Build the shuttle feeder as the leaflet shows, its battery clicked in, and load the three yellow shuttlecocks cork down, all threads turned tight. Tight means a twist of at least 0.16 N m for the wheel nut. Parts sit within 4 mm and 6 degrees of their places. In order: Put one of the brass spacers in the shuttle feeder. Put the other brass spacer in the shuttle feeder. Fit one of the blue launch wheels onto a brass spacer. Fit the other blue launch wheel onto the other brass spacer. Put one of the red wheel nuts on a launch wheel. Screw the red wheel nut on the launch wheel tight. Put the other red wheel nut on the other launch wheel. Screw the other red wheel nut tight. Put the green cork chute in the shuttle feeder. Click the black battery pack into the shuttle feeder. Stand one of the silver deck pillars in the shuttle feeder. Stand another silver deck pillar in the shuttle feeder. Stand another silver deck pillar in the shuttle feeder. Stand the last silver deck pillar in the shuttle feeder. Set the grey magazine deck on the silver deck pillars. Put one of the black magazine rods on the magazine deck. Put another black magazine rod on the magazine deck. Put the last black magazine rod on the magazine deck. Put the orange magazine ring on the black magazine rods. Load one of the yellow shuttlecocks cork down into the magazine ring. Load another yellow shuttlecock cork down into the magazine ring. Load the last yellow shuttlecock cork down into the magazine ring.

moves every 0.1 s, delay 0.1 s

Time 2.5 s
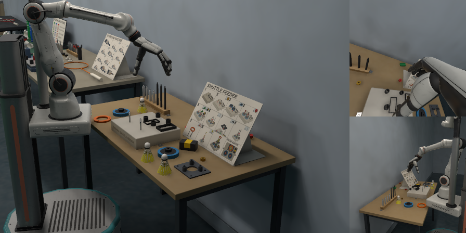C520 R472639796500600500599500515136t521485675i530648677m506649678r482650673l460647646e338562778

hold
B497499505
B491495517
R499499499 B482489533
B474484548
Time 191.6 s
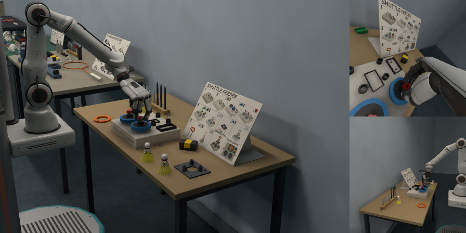C520 R460685755500600501576501435021t521545676i534587678m509588677r486558582l470558575e356560740

R500500500500551501500t501517495i498493498r500502498l500501498
R500500499500554501500r500502499
R500500499500554502500r500502499
R500500499500553502500
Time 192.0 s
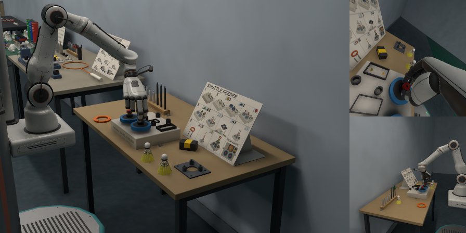C520 R460685755502600501509501400021t521545676i533587678m509588677r486559580l469559572e375566750

R499500499500553502500
R499500499501553501500
R499500499501553501500
R498500499501553501500
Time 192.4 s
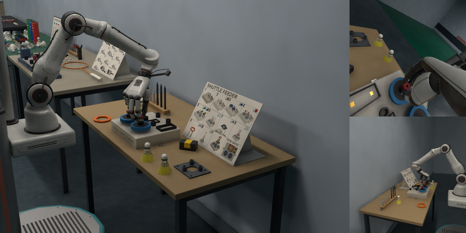C520 R460685755501600500434501424021t521545676i533587678m509588677r486560580l469559572e393575751

R498500500502553501500
R498500500502553500500
R498500500502549500500
R498500500502542500500
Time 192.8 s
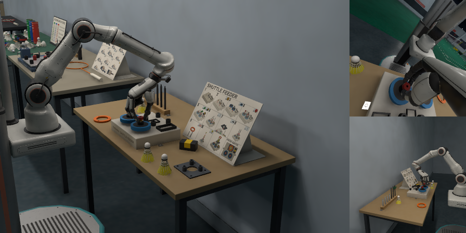C520 R460685755501600499400501494021t521545676i533587678m509588677r486560580l469559572e400579744

R498500501502532500500
R499499501502522500500
R499499501502513499500t501509498i499496499m500496499
R498499501502505499500t500501500i500499500m500499500
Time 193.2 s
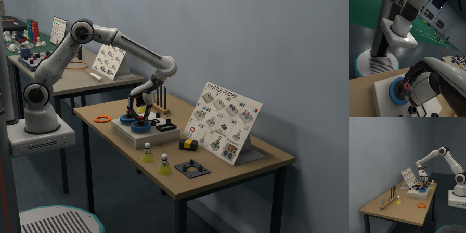C520 R460685755499600499406500535021t521545676i533587678m509588677r486560580l469559572e400578740

R498498501501498499500t500499500i500501500m500501500
R499499501501491499500t500499500i500502500m500502500
R499499501501483499500t500499500i500503500m500503500
R499500501500474500500t499499500i500503500m500503500
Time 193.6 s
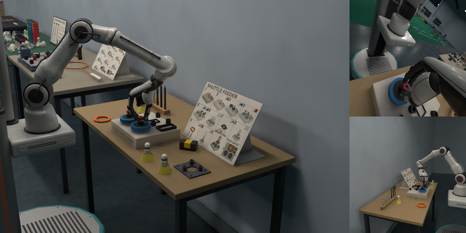C520 R460685755500600501405500532026t522542677i534589678m509589678r486560580l469559572e399578740

R500500501500463500500t499494499i500507500m500506500r500498503l500499502
R500500500499454499500t499493499m500506500r500498509l501497508
R499499499499448499500t500495500i500505500r500498508l500499506
R499499500499446500500l500499503
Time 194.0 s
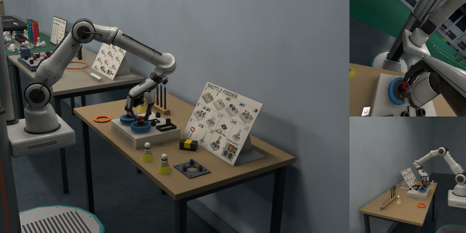C520 R460685755501600501403501474039t521536676i534596678m509596678r486558586l469557577e397577748

R500499500499446500500r500500503l501498504
R500499500499445500500r500500503
R500498500499446499500r500500503l501499504
R499498500499447499500r500500503
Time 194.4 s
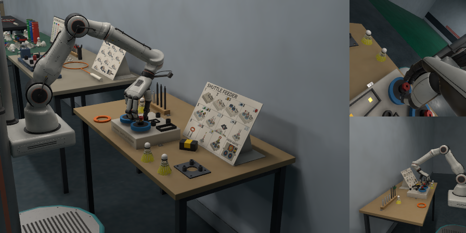C520 R460685755500600502452501412041t521535677i534597678m509597678r486558591l470555582e385570752

R499498500499446499500r500500503l500501502
R500498500499446499500
R499498500499446499500t500501500
R499499501500446499500t500505499i500498500m500498500r500500499l501500499
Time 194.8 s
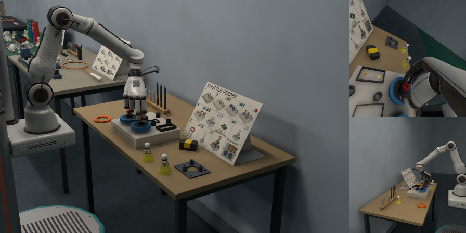C520 R460685755499600501529501404041t521535677i534597678m509597678r486558594l469556584e367562746

R498499501500449499500t500502500i500499500m500499500r500499500l501500500
R498498500500457498500t500503500i500499500m500499500
R498498500501467498500t501507499i500497499m500497499r500500497l500500497
R499498500501476499500t500503500i500496500m500496500r499500500l500500501
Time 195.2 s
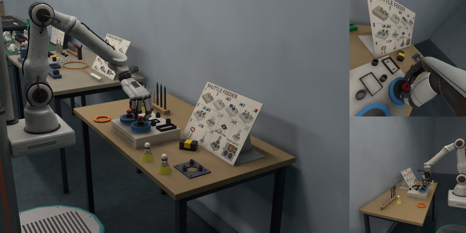C520 R460685755499600500583501445036t521539676i534596678m509596678r486557594l470556584e352559738

R500499500500486499500t500506500i500491500m500491500r500500501l500500501
R499500500500494499500t499507501i500491501m500490501r500500502
Rt500501500i500501500m500500499
Rt500506498i499501499m500499498r500501497l500500498
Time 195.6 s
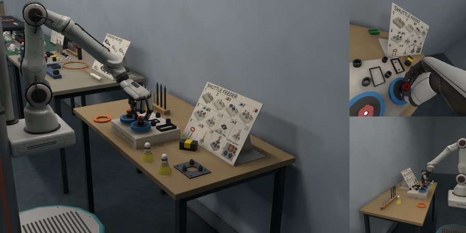C520 R460685755499600500592501460023t522544677i534588678m509588679r486557594l470556584e349559737

Rt501513495i499497497m500496496r500500496l501500496
R500500500t501515495i499494498m500493497r500500496l501501496
Rr500500496l501501496
R501499500500502499500t500511497m499494498r500500496l501501496
